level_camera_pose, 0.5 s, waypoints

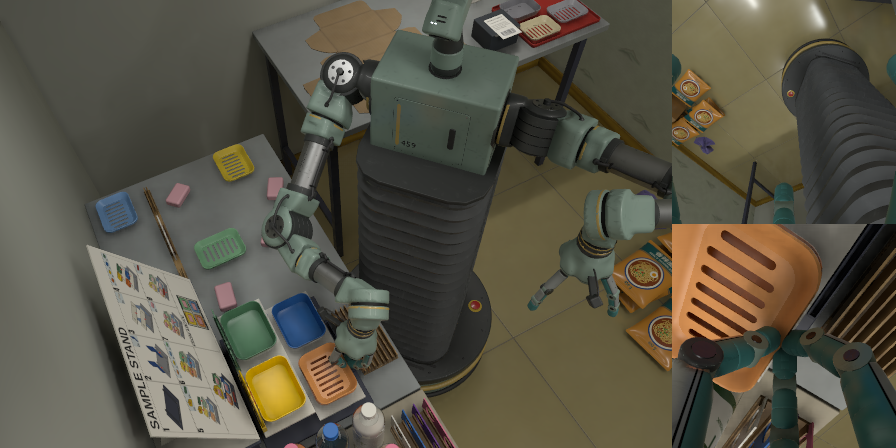R -26 1326 558, -20 98 -9, 87 22 44, 0, tips 0 -11 146, 5 4 146, -6 4 146. L 402 1041 577, 1 100 0, -92 1 -40, 142, tips 0 82 147, 71 -41 147, -71 -41 147. Base. Camera 1419, -3 82 58, 100 4 0
R494832389480598491587522544000t500500500i500500500m500500500 L601760394501600500408501460142t500500500i500500500m500500500 B500500500

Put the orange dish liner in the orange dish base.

R493832389480598491587522544000t500507496i493495494m506495494
